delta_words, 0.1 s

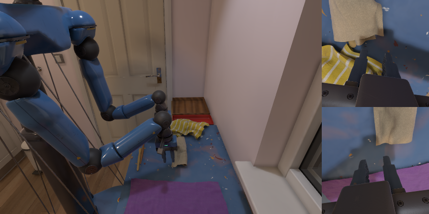R 9 606 581, 9 100 0, 99 -9 -6, 29. L 2 605 801, 14 99 0, -99 14 -1, 30. Base. Camera 1504, -2 48 87, 100 5 0

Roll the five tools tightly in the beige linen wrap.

R right 0 L left 1 away 1 cw 3 B500500500
